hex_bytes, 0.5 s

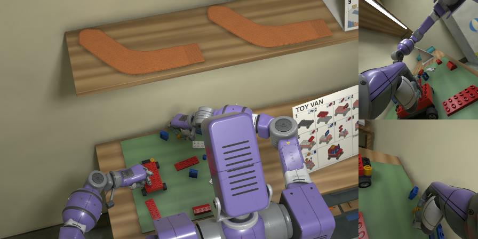R 1 1542 1051, -1 100 1, -80 -2 60, 3, tips 18 33 107, 18 58 108, 7 44 66, -10 41 58. L -111 1500 813, 42 88 21, -79 47 -39, 0, tips 21 -44 80, 18 -47 124, 6 -44 74, -10 -40 66. Base. Camera 2361, 0 81 59, 100 0 0

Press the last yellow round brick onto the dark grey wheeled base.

C3F8E95C08038096F4FFF80080080080080080080080D7E58008077F3800814831800800800FFF800800800800800800800800800800800800800800800
